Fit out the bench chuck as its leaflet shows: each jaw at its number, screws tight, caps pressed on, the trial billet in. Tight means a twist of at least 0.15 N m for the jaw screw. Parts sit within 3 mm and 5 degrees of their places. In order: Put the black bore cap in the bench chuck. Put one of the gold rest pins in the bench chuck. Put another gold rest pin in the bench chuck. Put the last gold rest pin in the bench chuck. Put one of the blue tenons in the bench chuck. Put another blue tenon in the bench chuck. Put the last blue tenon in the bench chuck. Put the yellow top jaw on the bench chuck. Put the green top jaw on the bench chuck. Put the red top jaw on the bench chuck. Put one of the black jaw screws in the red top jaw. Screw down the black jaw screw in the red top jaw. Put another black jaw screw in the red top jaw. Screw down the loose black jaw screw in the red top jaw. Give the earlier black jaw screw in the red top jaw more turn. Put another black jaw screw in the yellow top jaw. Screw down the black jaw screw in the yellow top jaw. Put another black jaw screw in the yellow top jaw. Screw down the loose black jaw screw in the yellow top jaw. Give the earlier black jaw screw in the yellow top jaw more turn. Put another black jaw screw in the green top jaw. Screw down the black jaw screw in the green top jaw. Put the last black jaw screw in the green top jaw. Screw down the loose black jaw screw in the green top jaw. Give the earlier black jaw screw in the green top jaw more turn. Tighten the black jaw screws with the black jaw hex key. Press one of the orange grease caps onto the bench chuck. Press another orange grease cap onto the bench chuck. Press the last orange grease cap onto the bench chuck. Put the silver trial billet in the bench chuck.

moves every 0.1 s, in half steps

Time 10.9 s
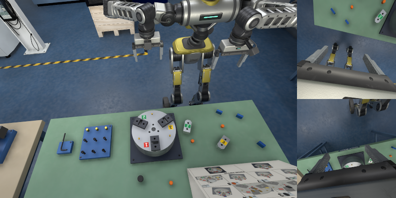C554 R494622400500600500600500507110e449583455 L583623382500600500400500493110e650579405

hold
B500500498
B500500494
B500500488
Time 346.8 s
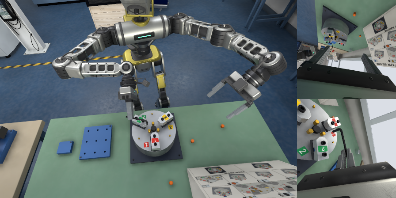C554 R475639324506550413489414450005e399611380 L559622328432566469541500409100e580603413

R538502443502500501500
R533512452502500501500
R525520464
R513520481500500500500
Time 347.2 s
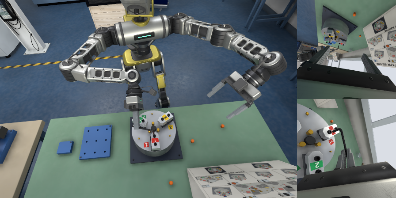C554 R481642315505551414489415449005e407612376 L559622328432566469541500409100e580603413

R504514495
hold
hold
R500502500
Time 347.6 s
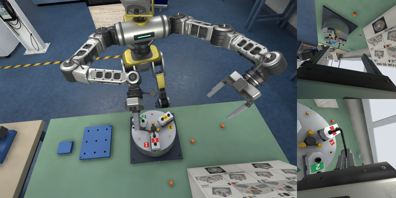C554 R481643315505551414489415449005e408613376 L559622328432566469541500409100e580603413

hold
R500500500
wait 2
R500502500498498499500
R500506500497496497500
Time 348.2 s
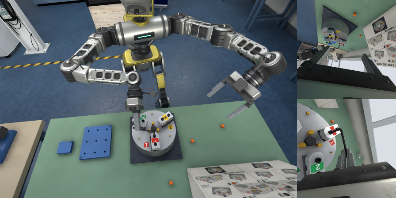C554 R481644315506550414489414450005e407613376 L559622328432566469541500409100e580603413

R500508500
R500508500
Re500496500
R500504500
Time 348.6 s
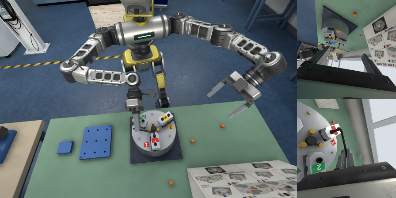C554 R481645315507550413489414450005e406614377 L559622328432566469541500409100e580603413

R500502500
R500504500
R500504500
R500506500
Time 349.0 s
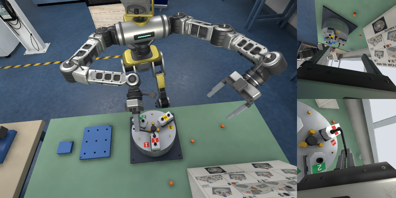C554 R481646315507549413489414450005e406614377 L559622328432566469541500409100e580603413

hold
hold
R500500500
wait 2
R502500507500512500500
R502500513500524500500
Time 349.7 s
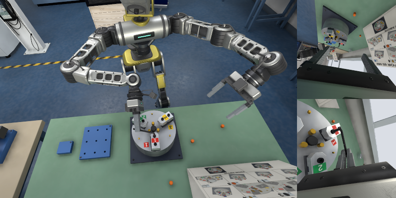C554 R481646315504550413487414450005e408614376 L559622328432566469541500409100e580603413

R503500516500526500500
R504500514500524500500
R504500512500522500500
R504500512500520500500
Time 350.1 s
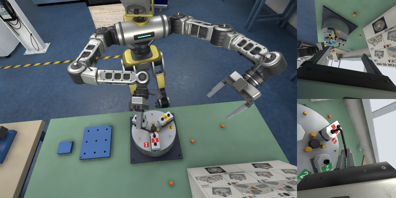C554 R482646318488549414479414453005e417614374 L559622328432566469541500409100e580603413

R503500509500514500500e527492496
R503500505500508500500e515486499
Re506488500
hold
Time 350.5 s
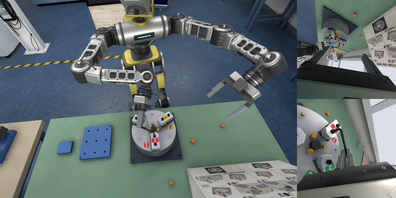C554 R482646319483549415476414455005e420613373 L559622328432566469541500409100e580603413

hold
hold
R501498498500492500500
R498498493500484500500
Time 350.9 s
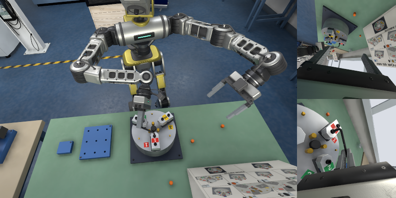C554 R482646319485550414478414454005e420612374 L559622328432566469541500409100e580603413

R497492495501486498500
R501486498
R500482500
R501484498500504500500
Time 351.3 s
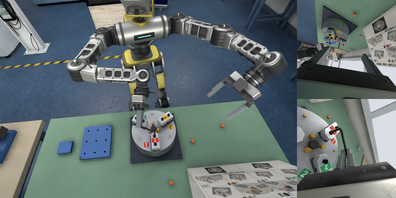C554 R482643318490550414479414453005e416611374 L559622328432566469541500409100e580603413

R504488493499518502500
R511490485501532503500e568484493
R517494480501542504500e594470497
R514496482499544504500e598472503
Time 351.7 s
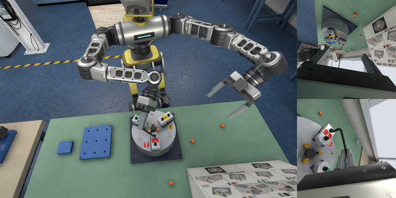C554 R485642315468550420470414459005e429608373 L559622328432566469541500409100e580603413

R509502490499528502500e564486504
R503506497500510500500e522494503
R498506499e500504500
R500504500e500500500
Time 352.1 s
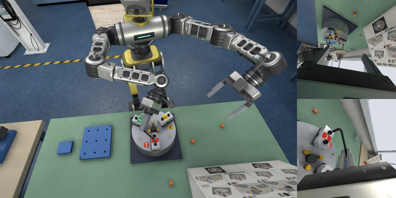C554 R485643314461549423467414462005e437606374 L559622328432566469541500409100e580603413

hold
hold
hold
R498504499499496497500
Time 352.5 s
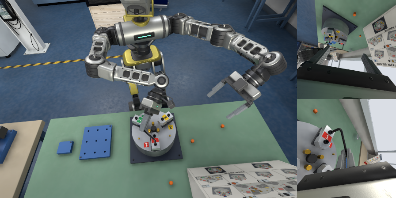C554 R485643314461549422467414462005e438606374 L559622328432566469541500409100e580603413

R498508499500494494500
R499510497
R501508498501498498500
R500506500
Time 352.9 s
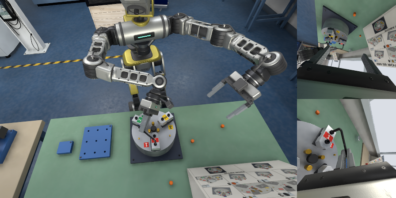C554 R485645314465551421466415461005e435606374 L559622328432566469541500409100e580603413

hold
R500504500
R500506500
R500506500
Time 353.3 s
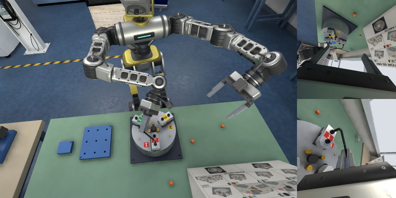C554 R485646314464550421466415461005e435607373 L559622328432566469541500409100e580603413

R500506500
hold
hold
R500500500
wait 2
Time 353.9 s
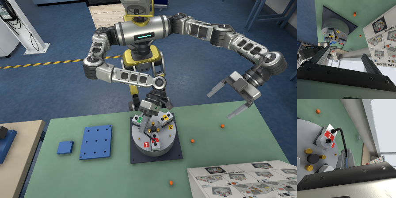C554 R485646314464551421466415461005e435607373 L559622328432566469541500409100e580603413

R504500506500512500500
R511500512500524500500e553490507
R513500513500528500500
R513500513500524500500
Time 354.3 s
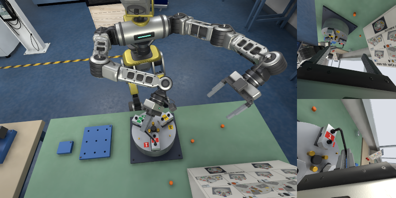C554 R486646316454550427461414466005e443606375 L559622328432566469541500409100e580603413

R511500510500522500500
R511500510500518500500e539500511
R508500507501512498500e529490509
R507500504499508497500e521492507
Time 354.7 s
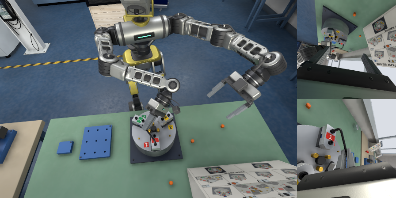C554 R488646317444550434457414471005e451606376 L559622328432566469541500409100e580603413

hold
hold
hold
R500498500500490500500
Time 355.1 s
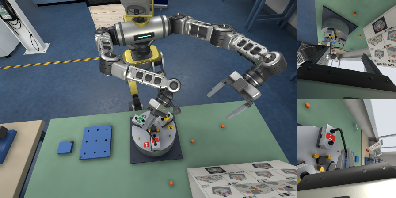C554 R488646317443550435457414472005e452606377 L559622328432566469541500409100e580603413

R497498497500484500500
R497492497501486498500
R499486497
R502484501
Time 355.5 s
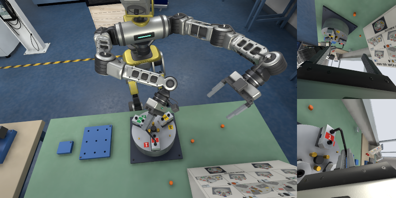C554 R487645317449551431459415468005e448604376 L559622328432566469541500409100e580603413

R501484503500496500500
R503488509503476499500
R504492520508452496500
R503494528508440496500
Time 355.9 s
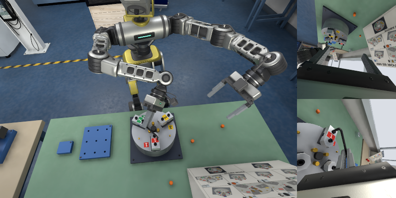C554 R488642319463553424464416459005e439600375 L559622328432566469541500409100e580603413

R506494532505434497500
R510496533503432499500
R510498535498432499500
R508502534494436500500
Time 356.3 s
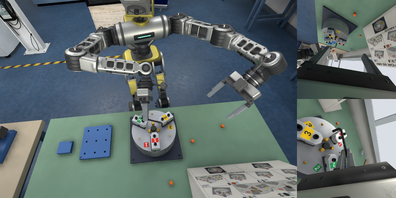C554 R490641326504554416488417446005e417597377 L559622328432566469541500409100e580603413

R506510532494444500500
R504512520496466499500
R502510507
R503508499
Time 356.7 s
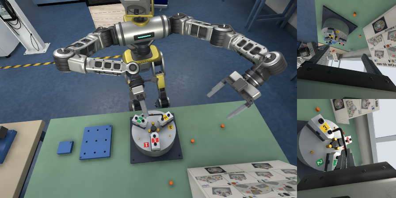C554 R491643331527551418502415447005e405600379 L559622328432566469541500409100e580603413

hold
hold
hold
hold
R498500499499498502500
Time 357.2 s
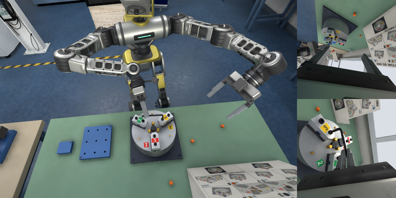C554 R491644330527551418502415447005e406600379 L559622328432566469541500409100e580603413

R498502499499496502500
R497504501
R499506502
R500506500
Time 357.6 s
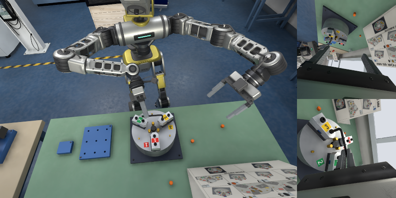C554 R491645331528552419504415447005e405601379 L559622328432566469541500409100e580603413

hold
R500504500
R500504500
R500506500
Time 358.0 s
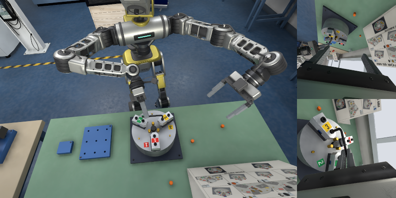C554 R491645330528551419503415448005e405601379 L559622328432566469541500409100e580603413

R500506500
hold
hold
hold
R498500508500512500500
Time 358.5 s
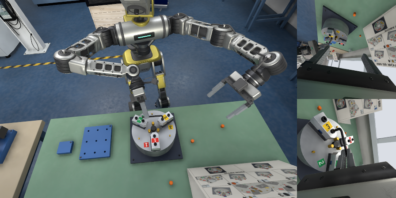C554 R491646331527551419503415447005e405601379 L559622328432566469541500409100e580603413

R498500514500524500500e539490490
R499500516500528500500
R499500515500526500500
R500500513500522500500
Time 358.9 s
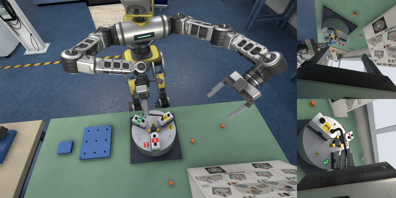C554 R491646334511551415493415448005e414600376 L559622328432566469541500409100e580603413

R501500511500518500500
R499500508500514500500
R500500506500510500500
hold
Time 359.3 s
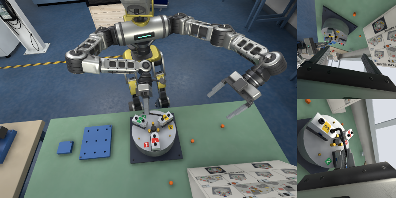C554 R491646335503551414489415449005e419600375 L559622328432566469541500409100e580603413

hold
hold
R499500497503492499500
R498498493503484499500
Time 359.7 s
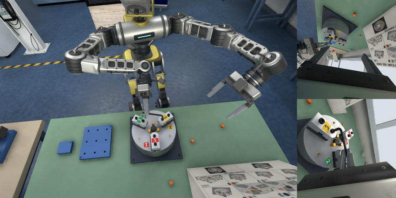C554 R491646335507552415490415448005e418600376 L559622328432566469541500409100e580603413

R500492494500486500500
R501486498
R500482500
R503484499500496500500
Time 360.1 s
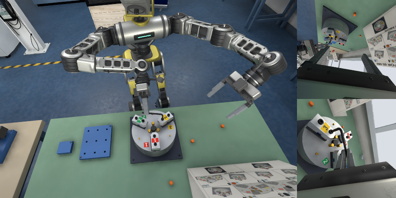C554 R491644334510552415493415448005e415599376 L559622328432566469541500409100e580603413

R517486493500476500500
R531490489502454501500
R538494487499442502500
R538498487497442501500e453506514
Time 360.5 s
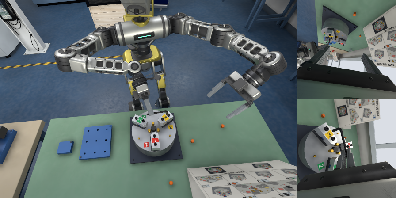C554 R497642332537552423511415448005e407600378 L559622328432566469541500409100e580603413

R524504491498462499500e472504510
R509508497
hold
R500504500
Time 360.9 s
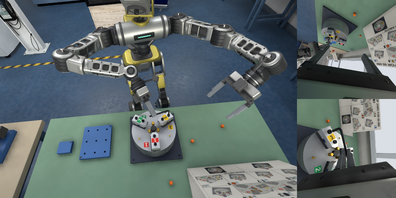C554 R499643331545551427517415450005e404600379 L559622328432566469541500409100e580603413

hold
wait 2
R502504501502496501500
R502508501504494501500
R500508500
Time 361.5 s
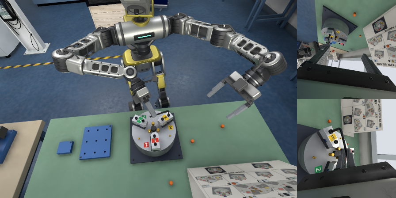C554 R500644331547553429518416449005e404601379 L559622328432566469541500409100e580603413

R500506500
R500506500
hold
R500504500
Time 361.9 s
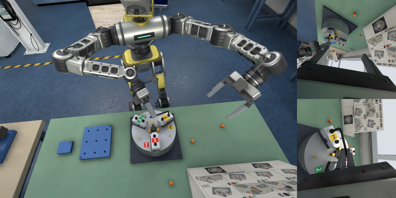C554 R499645331547553429518416449005e404601379 L559622328432566469541500409100e580603413

R500504500
R500506500
R500506500
hold
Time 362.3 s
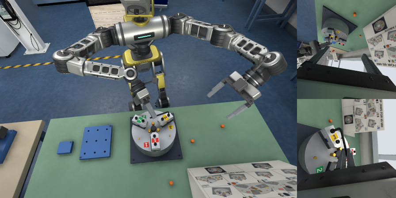C554 R500646331547553429518416449005e404602379 L559622328432566469541500409100e580603413

R500502500
hold
hold
hold
R498500508499512502500
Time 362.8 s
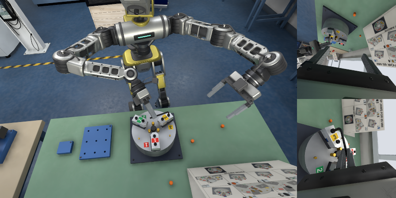C554 R500646331547553429518416449005e404602379 L559622328432566469541500409100e580603413

R495498515499524502500
R494500517500526500500
R495500515500524500500
R496500513502522501500
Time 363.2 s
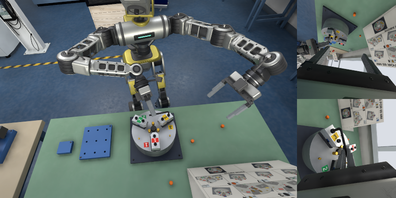C554 R499646334533552422509415448005e410602377 L559622328432566469541500409100e580603413

R496500511502518501500
R497500510500514500500
R498500508500508500500
hold
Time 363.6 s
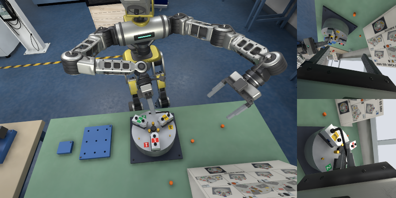C554 R498646335525552419504415447005e414601376 L559622328432566469541500409100e580603413

hold
R501500498500492500500 L506496519501500496500
R500498494500486500500 L514494540505500491500
R501492496502488501500e481492506 L524494563507500485500
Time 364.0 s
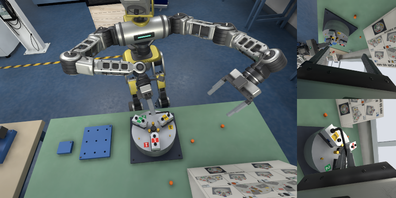C554 R498646335529553420507416447005e412602377 L561622332434569470541500409100e585603417

R501486498e492486506 L529496579508500482500
R500482500e494488504 L536500594509500480500
R500482500e497490503 L538504601511502478500e557484582
R500476500e499486504 L538510603512502477500
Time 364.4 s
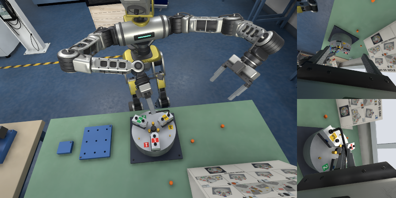C554 R498643334531553421508416446005e411599377 L568622351445580475541500409100e599600434

R494472500501500496500 L539514605513502475500
R469482498509506486500 L541518606512500477500
R441498495518510477500 L540520604512500477500
R415514491527514469500 L538524603512502477500
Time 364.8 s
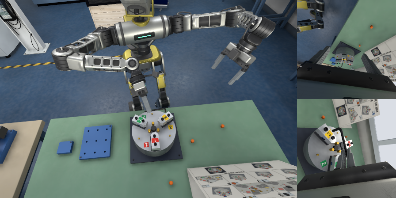C554 R492640334533556424499419441005e402600380 L576626373460590481541499409100e607601451

R402520491531518464500 L538526601512502477500
R398524492533520463500e403528559 L540528602512500477500
R399526492535522465500 L540530602512500477500
R399528492537522466500 L538534601512502477500
